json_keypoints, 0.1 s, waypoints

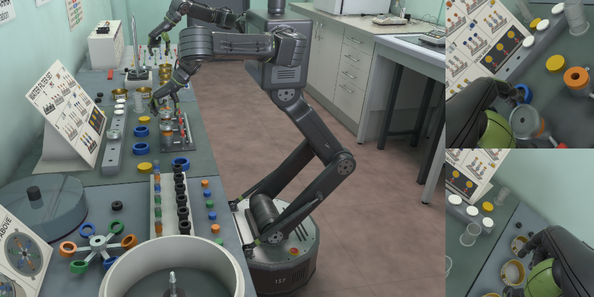R 441 -353 1015, 0 0 -100, 100 -1 0, 31, tips 15 15 124, 15 79 126, 6 44 74, -10 40 66, -21 39 59. L 436 -4 869, 0 0 -100, -96 27 0, 63, tips 15 -8 124, 24 -86 126, 6 -86 125, -10 -40 61, -21 -39 56. Base. Camera 456 1321 1409, -16 -87 -47, -98 18 1
{"right": {"points": [440.4, -353.8, 1134.7, 415.1, -353.2, 1014.7, 466.0, -353.6, 1014.8], "thumb": [15.4, 15.2, 124.3], "index": [14.8, 78.5, 125.5], "middle": [6.5, 43.6, 74.0], "ring": [-9.6, 40.3, 65.7], "little": [-21.4, 39.3, 59.1]}, "left": {"points": [435.7, -3.5, 988.5, 395.7, 7.1, 868.5, 475.5, -14.9, 868.5], "thumb": [14.9, -8.0, 124.5], "index": [24.1, -86.0, 125.7], "middle": [6.5, -85.6, 125.3], "ring": [-10.1, -40.3, 61.5], "little": [-21.2, -39.4, 56.1]}, "base": [0.0, 0.0, 0.000]}

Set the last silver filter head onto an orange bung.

{"right": {"points": [440.4, -354.4, 1134.8, 415.4, -353.3, 1014.6, 467.0, -354.0, 1015.0], "thumb": [15.4, 15.3, 124.3], "index": [15.7, 79.0, 125.5], "middle": [6.5, 43.6, 74.1], "ring": [-9.7, 39.5, 64.9], "little": [-20.7, 39.2, 57.5]}, "left": {"points": [436.8, -3.1, 989.2, 395.8, 7.7, 869.5, 476.0, -14.4, 868.9], "thumb": [15.0, -7.8, 124.4], "index": [24.1, -85.3, 125.7], "ring": [-10.1, -40.4, 63.9], "little": [-20.7, -39.5, 57.4]}, "base": [0.4, -0.2, 0.000]}
